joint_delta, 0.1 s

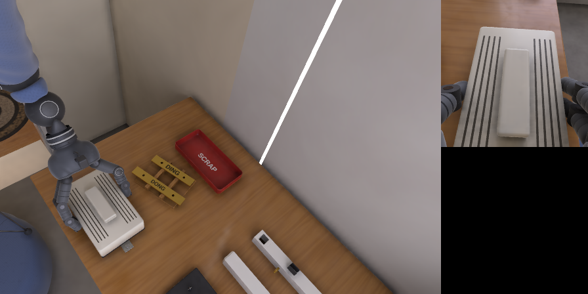R joints 128 -8 -135 129 -69 10 4, 572 -111 42, 26 -58 -77, -91 -41 0, 117, tips 0 -70 177, 15 69 178, -15 69 178. Torso joints 458. Base. Camera 655 -484 784, 29 52 -80, 94 -29 15

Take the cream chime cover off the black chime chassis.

R498500499500501497501497t500496500i500501500m500501500 B500500500
